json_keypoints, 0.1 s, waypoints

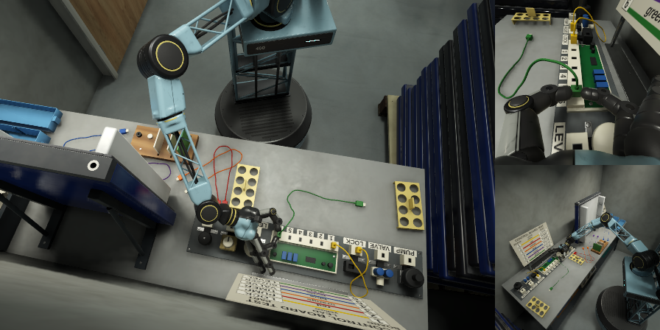R 853 -105 69, 36 80 -47, 91 -41 2, 13, tips 0 -21 157, 30 126 156, 0 16 159, -30 126 155. Base. Camera 993 -209 1140, -36 3 -93, 15 99 -3
{"arm": {"points": [808.7, -201.4, 125.6, 837.5, -98.6, 68.4, 867.6, -111.9, 69.0], "thumb": [0.0, -20.7, 157.4], "index": [30.3, 125.8, 155.9], "middle": [0.0, 15.5, 159.2], "ring": [-30.3, 126.3, 155.3]}, "base": [0.0, 0.0, 0.000]}

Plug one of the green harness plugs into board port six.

{"arm": {"points": [809.9, -200.5, 117.6, 844.2, -100.2, 60.4, 863.1, -108.6, 60.7], "thumb": [0.0, -2.2, 146.1], "index": [30.3, 125.7, 156.0], "middle": [0.0, -12.5, 140.8], "ring": [-30.3, 126.6, 155.0]}}
